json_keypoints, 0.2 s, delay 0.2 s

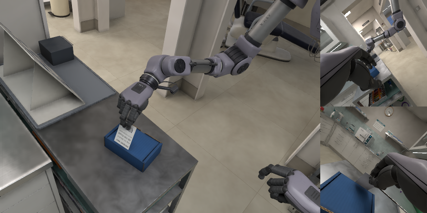R 614 -237 132, 43 20 -88, 79 40 47, 0, tips 15 42 124, 21 53 125, 5 53 125, -12 42 56, -28 40 51. L 394 135 171, 5 -57 -82, -7 82 -57, 43, tips 15 -18 125, 23 -76 125, 5 -76 125, -11 -40 66, -27 -38 59. Base. Camera 869 196 697, -47 -56 -68, -83 53 15
{"right": {"points": [562.2, -261.2, 237.9, 605.8, -241.1, 127.5, 621.5, -233.2, 136.9], "thumb": [15.2, 41.9, 123.7], "index": [21.0, 53.1, 124.9], "middle": [5.0, 52.9, 124.6], "ring": [-11.7, 42.5, 56.2], "little": [-27.8, 40.4, 51.0]}, "left": {"points": [387.3, 203.7, 269.6, 391.1, 160.9, 153.2, 395.9, 109.3, 189.6], "thumb": [14.9, -17.5, 124.7], "index": [23.1, -76.0, 125.1], "middle": [5.0, -75.8, 125.4], "ring": [-11.3, -39.6, 66.3], "little": [-27.1, -37.7, 59.2]}, "base": [0.0, 0.0, 0.000]}

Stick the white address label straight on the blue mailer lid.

{"right": {"points": [545.5, -268.8, 222.3, 588.7, -248.9, 111.7, 604.5, -240.9, 121.1], "thumb": [16.2, 50.5, 120.1], "index": [20.5, 47.2, 122.6], "middle": [5.0, 49.3, 123.1], "ring": [-11.6, 42.5, 56.2], "little": [-27.6, 40.5, 51.1]}, "left": {"points": [387.4, 203.8, 269.6, 391.1, 160.9, 153.3, 395.9, 109.4, 189.6], "thumb": [14.8, -17.4, 124.7], "middle": [5.0, -75.8, 125.9], "ring": [-11.1, -39.6, 66.2], "little": [-27.3, -37.6, 58.6]}}
